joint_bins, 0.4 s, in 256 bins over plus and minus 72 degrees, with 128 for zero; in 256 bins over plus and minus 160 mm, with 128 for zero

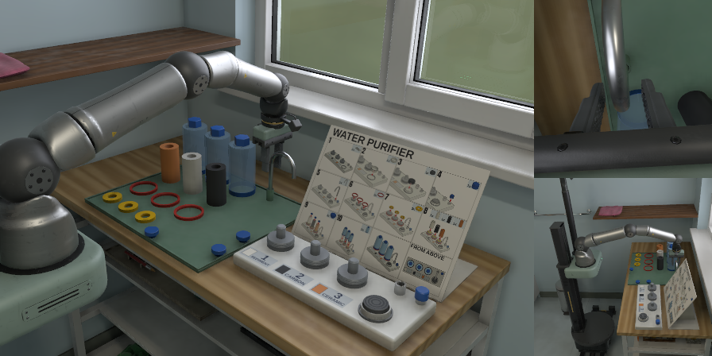R joints 0 69 16 45 -14 67 -78, 751 73 118, 1 2 -100, -100 1 0, 37. Torso joints 574. Base. Camera -341 -938 765, 66 62 -42, 69 -72 2

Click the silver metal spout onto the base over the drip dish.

128 128 128 128 128 128 128 1 128 128 128 128
